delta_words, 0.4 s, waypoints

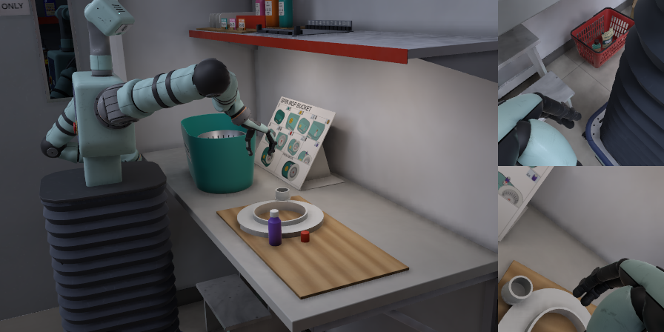R 15 440 1570, 0 100 -1, 100 0 5, 46, tips 12 10 104, 20 68 105, 5 68 106. L -474 731 1893, -39 77 -51, -87 -49 -7, 81, tips 13 10 103, 18 -89 104, 3 -90 105. Base. Camera 1501, -1 29 96, 100 5 0

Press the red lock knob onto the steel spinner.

R right 57 down 58 near 125 tipaway 0t500500500i500500500 L right 0 B500500500
